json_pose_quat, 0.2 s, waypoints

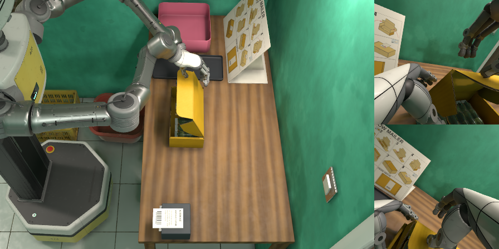R 702 181 1040, 12 0 -99, 99 2 12, 46, tips 13 20 134, 25 82 136, 7 82 136, -11 82 132. L 697 223 927, 0 -82 -57, -100 1 -1, 104, tips 9 10 133, 25 -112 135, 7 -113 135, -12 -113 132. Base. Camera 668 -899 2418, 1 52 -85, 100 4 4
{"right": {"position": [0.702, 0.181, 1.040], "rotation": [0.043, 0.697, 0.714, 0.043], "gripper": 0.046, "thumb": [0.013, 0.020, 0.134], "index": [0.025, 0.082, 0.136], "middle": [0.007, 0.082, 0.136], "ring": [-0.011, 0.082, 0.132]}, "left": {"position": [0.697, 0.223, 0.927], "rotation": [0.327, 0.623, -0.630, 0.327], "gripper": 0.104, "thumb": [0.009, 0.010, 0.133], "index": [0.025, -0.112, 0.135], "middle": [0.007, -0.113, 0.135], "ring": [-0.012, -0.113, 0.132]}, "base": [0.000, 0.000, 0.000]}

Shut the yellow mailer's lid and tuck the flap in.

{"right": {"position": [0.691, 0.181, 1.044], "rotation": [0.045, 0.694, 0.717, 0.047], "gripper": 0.047, "thumb": [0.013, 0.020, 0.133]}, "left": {"position": [0.699, 0.206, 0.929], "rotation": [0.334, 0.629, -0.613, 0.343], "thumb": [0.008, 0.010, 0.133], "index": [0.025, -0.112, 0.134], "ring": [-0.012, -0.112, 0.132]}}
